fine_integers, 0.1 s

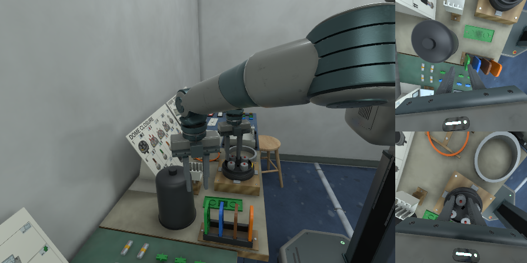R 560 -18 104, 0 0 -100, -92 -39 0, 39. L 648 307 194, 0 0 -100, -94 -34 0, 40. Base. Camera 522 797 601, 21 -89 -41, -98 -21 -4
56016,-1790,10429,-26206,17277,19,3945,64766,30699,19358,-25761,17978,71,3996,0,0,0

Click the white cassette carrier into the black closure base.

56086,-1919,11534,-26210,17269,9,3945,64717,30643,19824,-25074,18833,-11,3996,-9,-6,-2
